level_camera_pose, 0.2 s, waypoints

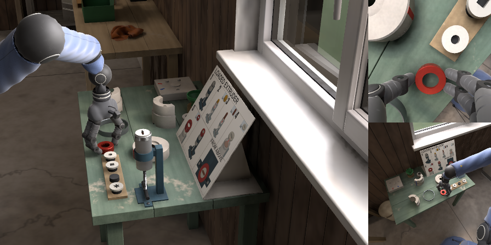R -279 964 1669, 0 100 0, -73 0 -68, 55, tips 0 -39 177, 15 38 178, -15 38 178. Base. Camera 990, 0 47 88, 100 0 0
R430741667500600500427500432055t500500500i500500500m500500500 B500500500

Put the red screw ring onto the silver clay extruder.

R430741667500600500427500432037t500504499i500497500m500497500
